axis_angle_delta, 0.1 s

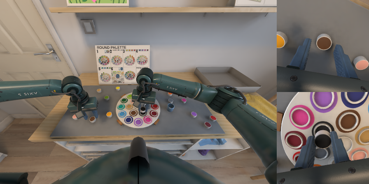R 422 -26 887, -1 1 -100, 17 99 1, 28. L 381 251 877, -1 1 -100, -18 98 1, 43. Base. Head 0 43. Camera 112 0 1307, 73 0 -68, 0 -100 0

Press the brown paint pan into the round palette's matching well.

right position: -0.1 0.0 -1.3; gripper: 0.0
left position: 0.1 0.2 -1.2
head: -0.2 -0.1
